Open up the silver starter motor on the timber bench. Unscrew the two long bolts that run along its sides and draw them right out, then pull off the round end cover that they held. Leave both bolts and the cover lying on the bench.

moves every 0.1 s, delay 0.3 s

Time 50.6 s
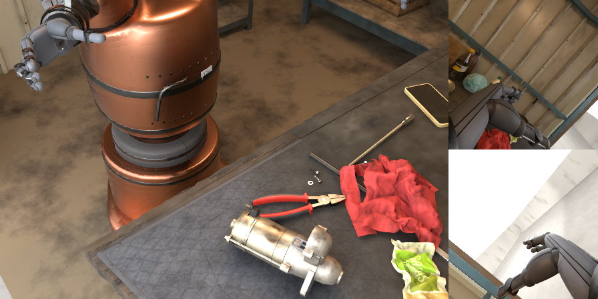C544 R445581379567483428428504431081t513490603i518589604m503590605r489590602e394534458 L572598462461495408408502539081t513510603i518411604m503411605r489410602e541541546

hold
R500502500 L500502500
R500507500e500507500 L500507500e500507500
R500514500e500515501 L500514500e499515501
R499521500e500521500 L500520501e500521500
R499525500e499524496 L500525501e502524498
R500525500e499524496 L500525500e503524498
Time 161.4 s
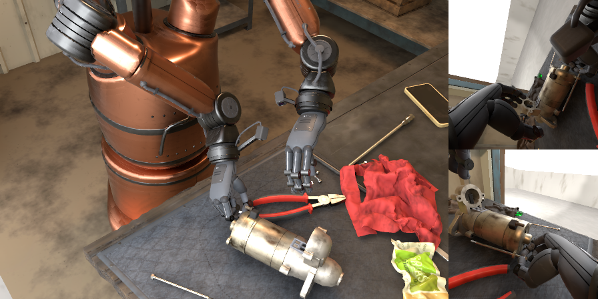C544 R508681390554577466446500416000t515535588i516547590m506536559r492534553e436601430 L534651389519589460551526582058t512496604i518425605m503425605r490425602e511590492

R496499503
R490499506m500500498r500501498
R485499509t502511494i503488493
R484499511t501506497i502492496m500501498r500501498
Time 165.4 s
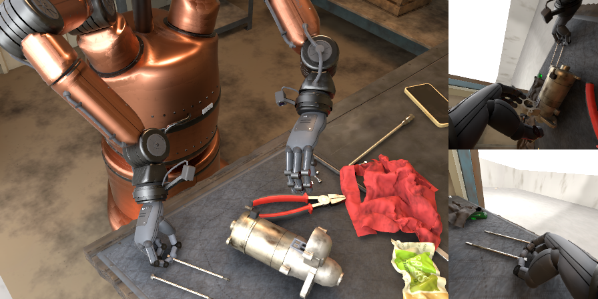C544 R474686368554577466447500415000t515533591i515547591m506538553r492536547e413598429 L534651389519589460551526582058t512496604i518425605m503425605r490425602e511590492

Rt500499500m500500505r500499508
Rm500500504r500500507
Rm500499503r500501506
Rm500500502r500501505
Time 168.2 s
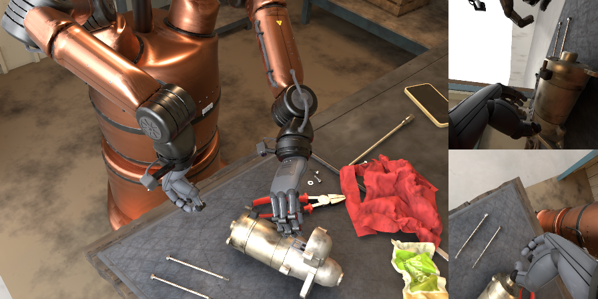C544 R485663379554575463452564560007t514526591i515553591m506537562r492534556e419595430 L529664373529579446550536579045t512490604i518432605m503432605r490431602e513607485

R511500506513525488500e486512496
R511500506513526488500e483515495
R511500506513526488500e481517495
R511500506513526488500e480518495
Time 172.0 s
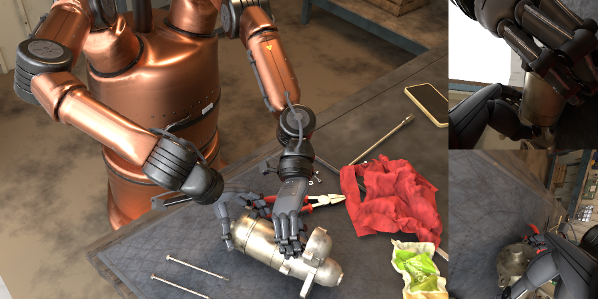C544 R507676378545574450552524582081t513483600i517595600m503596601r490597598e416620423 L530672367529579446550536579050t510494604i517429605m503432605r490432602e509622481

L500505500t504478497
Rt500507503i500493504m500495503r500495503 Lt504480498i501510500
Ri500495502m500495502r500494502 L500505500t504481498
Rt500502501m500495501r500494501 Lt504483499i501509500m500505499
Rm500495500 Lt504484499m500504499
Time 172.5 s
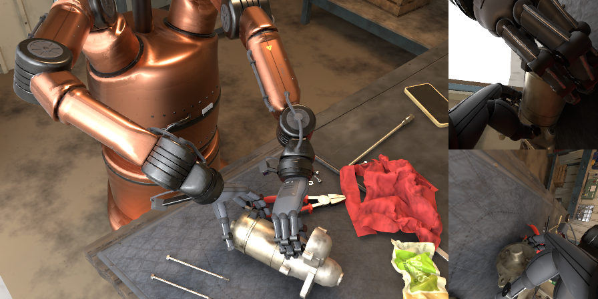C544 R507675379545574450552524582081t513485602i517596601m503593604r489594600e416619423 L530672368529579446550536579048t510492604i516430605m503432605r490434602e509622481

Rm500495500r500494500 Lr499501500
Rm500495500r500494500
Rm500495500r500494500
Rm500495500r500494500
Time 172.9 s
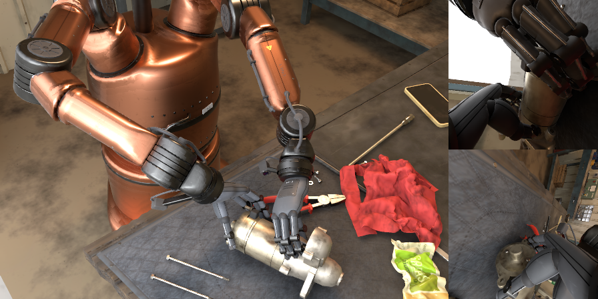C544 R507675379545574450552524582081t512487602i517593602m503587605r489588602e416619423 L530672368529579446550536579049t510492604i516429605m503432605r490434602e509622481

Rm500495500r500494500
Rm500495500r500494500
Rt501507502i500495502m500499500r500502500
Rt501519505i500489504m500496500
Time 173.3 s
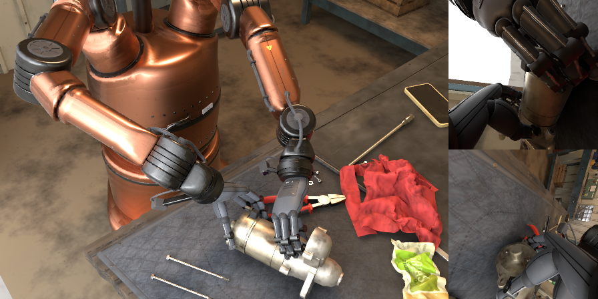C544 R507675379545574450552524582081t512487602i517593602m504581605r489580602e416619423 L530672368529579446550536579049t510492604i516429605m503432605r490434602e509622481

Rt501530505i500483505m500492500
Rt502532503i500481505m500491500
Rt502529501i500480505m500488499r500499500
Ri501478505r500498500
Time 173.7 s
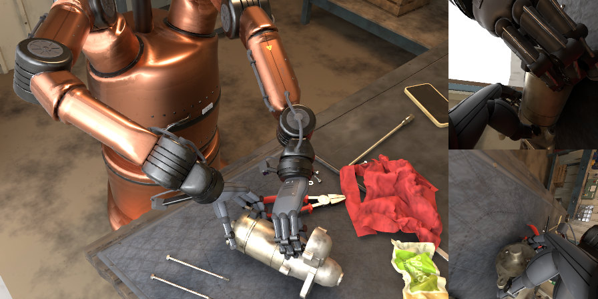C544 R507675379545574450552524582081t511492604i517592603m504579605r489578602e416619423 L530672368529579446550536579049t510492604i516429605m503432605r490434602e509622481

Rt502526500i502490502m500482498r500497500
Rt501526500
hold
R499503501
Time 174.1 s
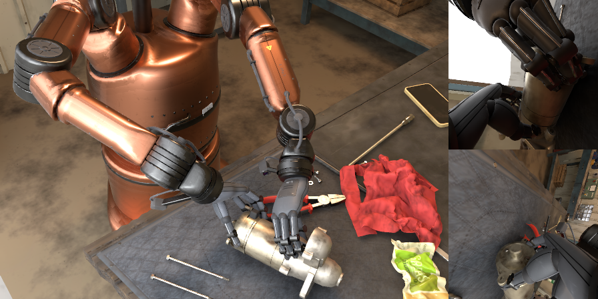C544 R507675378545574450552524582067t511500606i515581606m504580605r489578602e416619423 L530672368529579446550536579049t510492604i516429605m503432605r490434602e509622481

R496502503
R493501505
R490500506i504492501
R492500505500497501500 Lt504483498
R495500503500492501500
hold
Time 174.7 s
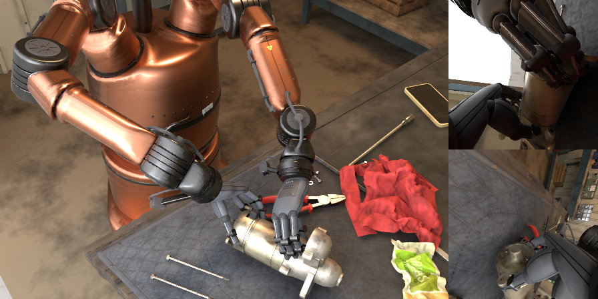C544 R506675379545574450552524582067t510500606i515580607m504579605r489577602e414618423 L530672368529579446550536579049t510492604i516429605m503432605r490434602e509622481

R497500503501502500500
R498500504501508500500
R498500503500510500500
hold
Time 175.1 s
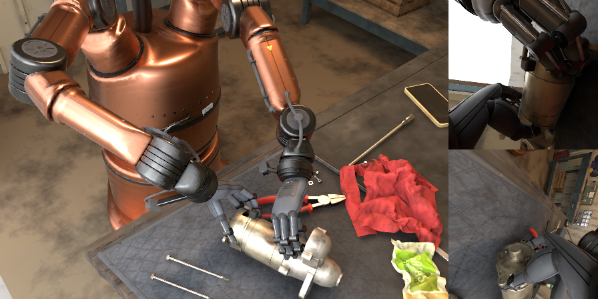C544 R505675379547574452547525585067t510500606i515579607m504580605r489577602e414619423 L530672367529579446550536579049t510492604i517429605m503432605r490434602e509622481

R499501501500497501500t504527500i502494501m498482498
R499501501501493500500
hold
hold
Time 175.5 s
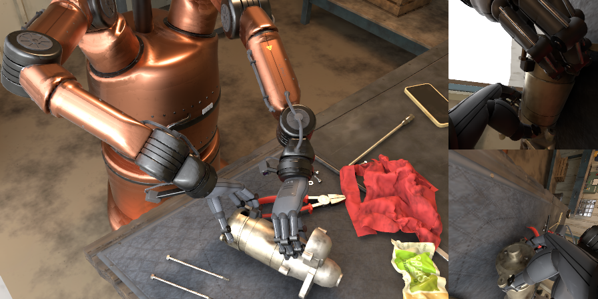C544 R504675380542574447557524579067t509500606i517580607m505580605r489577602e412616424 L530672368529579446550536579049t510492604i517429605m503432605r490434602e509622481

R499501502500499501500
hold
R499500502t505527500
R497498503
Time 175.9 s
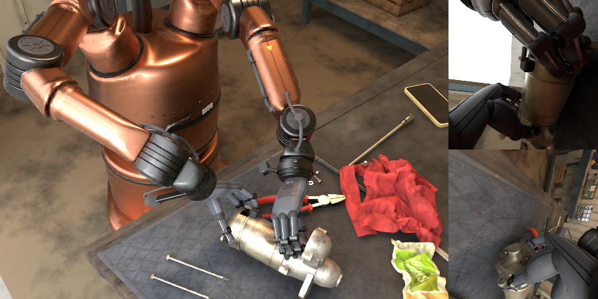C544 R504675380545574450552524582067t510500606i516580606m503580605r489577602e412618424 L530672367529579446550536579049t510492604i517429605m503432605r490434602e509622481

R495498505
R492498506
R491497507
R490497508
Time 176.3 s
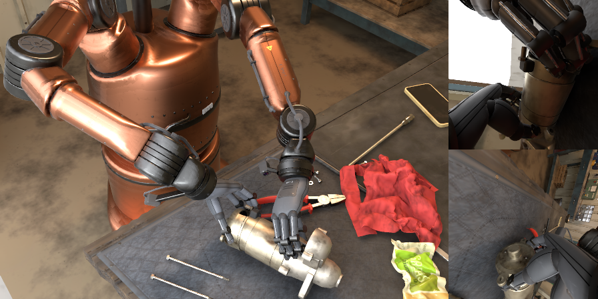C544 R504674380544574450552525582067t511500606i516580606m503580605r489577602e412617424 L530672367529579446550536579049t510492604i517429605m503432605r490434602e509622481

R489498508t501526500m501485499
R489499507t501526497i499485502m502494500r500497500
R490499507
R489499507
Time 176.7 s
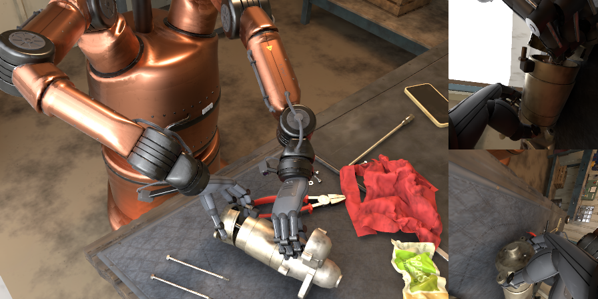C544 R500674382544574450552525582060t512504606i520583606m501570605r489576602e408615424 L530672367529579446550536579049t510491604i517428605m503432605r490434602e509622481

R491498506
R495499503i497485502
hold
Lt504485499m501506499
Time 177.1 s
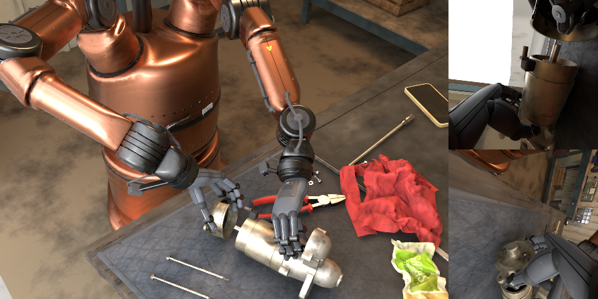C544 R495673386544574450552524582060t511504606i521583606m502570605r489574602e402613426 L530672367529579446550536579049t510491604i517428605m503432605r490434602e509622481

hold
R499499498503501498500 L500501503t502493500i501505500m501503500
R497499494507502495500t502526498i496485502m502494500 L500496506t500500499i500501500m499500500r500501500
R494499491511503493500 L498486511t500502500i500498500m500498500r500498500
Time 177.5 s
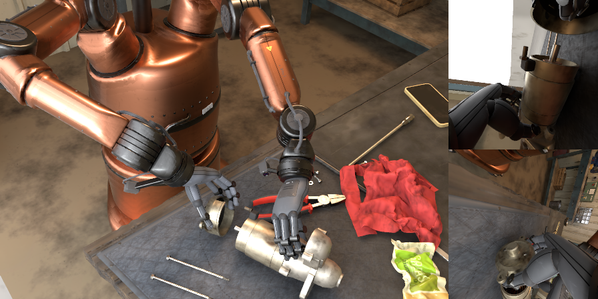C544 R494673386544574450551524582060t511504606i520584606m502570605r489574602e401612426 L530672367529579446550536579049t510491604i517428605m503431605r490434602e509622481

R493500491512504493500t503527497i496485501m502493499r500498500e493526498 L494474517t499505500i500497500m500495500r500495500
R494501492511504493500e493529499 L495468525t500507500i500497500m500495500r500492500
R495502494511503493500e495531499 L500469531t501504500i501500500m500496500r500493500e521451526
R497503496509503495500e497525500 L505473535t502502500e519455529
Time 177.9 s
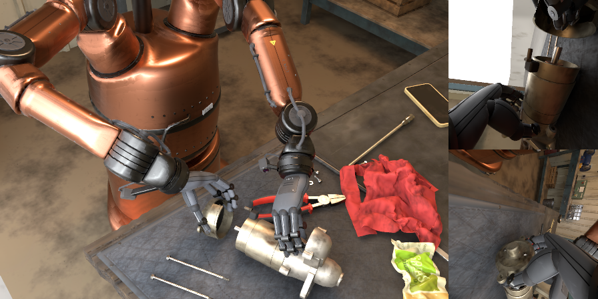C544 R493673384548576456555513583060t511504606i519583606m502571606r489574602e399618425 L530669369529579446550536579049t511491604i516426605m502431605r490434602e511615482

R499502498t500526497m502493500 L507477538r500498500
R499501500501500499500 L506484531
L503492515m501500500
hold
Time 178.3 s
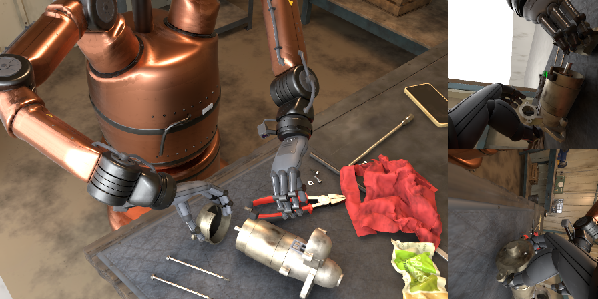C544 R491674382553577466559495580060t513504606i518584605m502570605r489572602e397629425 L529656381529579446550536579058t511496604i517425605m503426605r490426602e518594493

L500501500
R500501500
hold
hold
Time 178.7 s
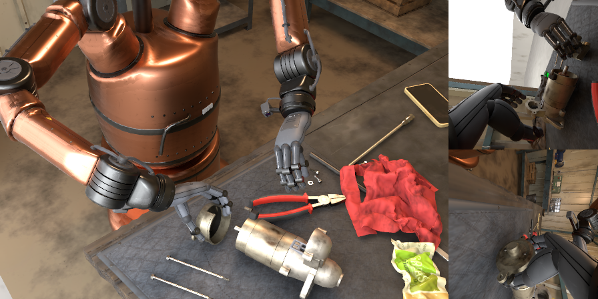C544 R491674382554577467559493580060t511505606i518584605m503571606r489572602e397631425 L531652389529579446550536579058t512496604i517425605m503425605r490425602e519586498

hold
hold
L499500500
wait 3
Ri497484502m500512501r500509500
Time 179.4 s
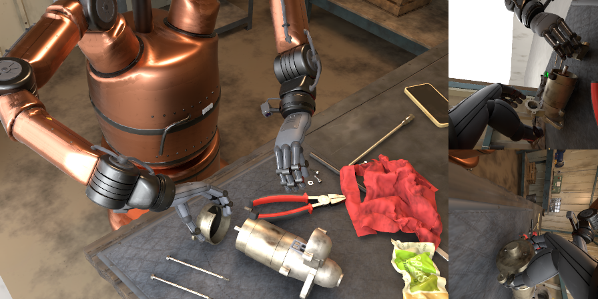C544 R491674382554577466559493580060t511505606i518584605m503571606r489572602e397631425 L531652389529579446550536579058t512496604i517425605m504425605r490425602e519586498

Rr500512499
Rt503525498m500513500r500512499
Rt504523498i498482502m501513498r500511498
Rm501513498r500508499
Rt503523498m500512497r500506499
Rm499508498r500505499
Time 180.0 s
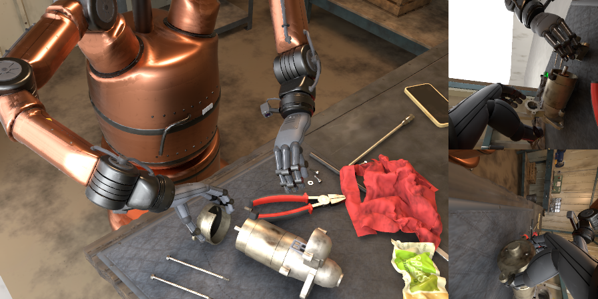C544 R491675382554577466559494580066t510506605i516586605m502583607r489583601e397631425 L531652389529579446550536579058t512496604i517425605m504425605r490425602e519586498

Rt502523498m499505499r499505499
hold
hold
hold
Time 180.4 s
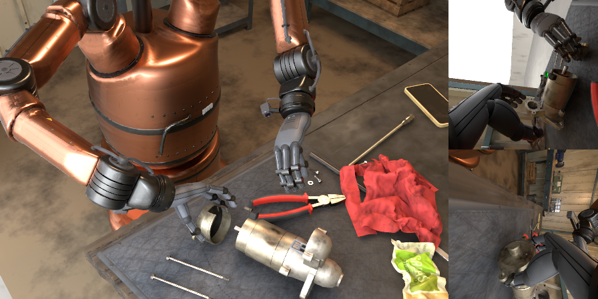C544 R491675382554577466559494580073t511506606i516586604m503598604r489592600e397631425 L531652389529579446550536579058t512496604i517425605m504425605r490425602e519586498

R499501501
R498502501
R495502503
R492501505
R490501506
